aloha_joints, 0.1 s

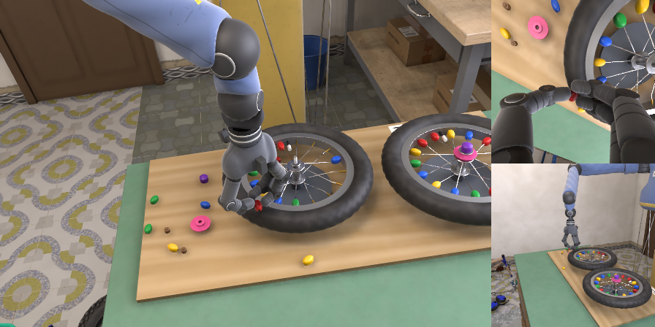R joints 88 37 -117 96 -62 -5 36, 751 -231 123, -1 0 -100, -38 92 0, 3, tips 0 -15 158, 15 6 158, -15 15 161. Torso joints 877. Camera 1359 -313 789, -74 9 -67, 22 97 -11
[1.527, 0.637, -2.035, 1.672, -1.089, -0.082, 0.630, 0.02, 0.000, -0.015, 0.158, 0.015, 0.006, 0.158, -0.015, 0.015, 0.161, 0.877]

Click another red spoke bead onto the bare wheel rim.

[1.517, 0.557, -2.023, 1.656, -1.101, -0.071, 0.671, 0.00, 0.000, -0.011, 0.156, 0.015, 0.006, 0.158, -0.015, 0.007, 0.157, 0.878]
